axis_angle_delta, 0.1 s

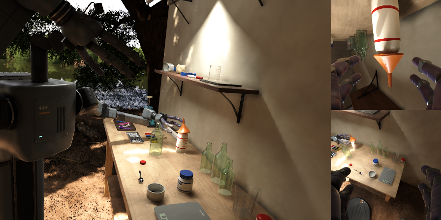R 491 -71 1499, 34 71 -61, 92 -38 7, 151, tips 22 -87 176, 22 87 176, -22 87 176, -22 -87 176. L 318 885 1064, 98 -12 -16, 14 99 11, 116, tips 22 68 176, 22 -67 176, -22 -67 176, -22 68 176. Camera 918 -629 1537, -41 89 -22, 89 44 11

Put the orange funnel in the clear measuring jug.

right position: 0.0 0.0 0.0
left position: 0.4 0.7 -2.1; rotation: -0.83 -0.22 0.51 5.8; gripper: 11.6; thumb: 0.0 0.1 0.1; index: 0.0 0.0 0.0; middle: 0.0 0.1 0.0; ring: 0.0 -0.1 0.0
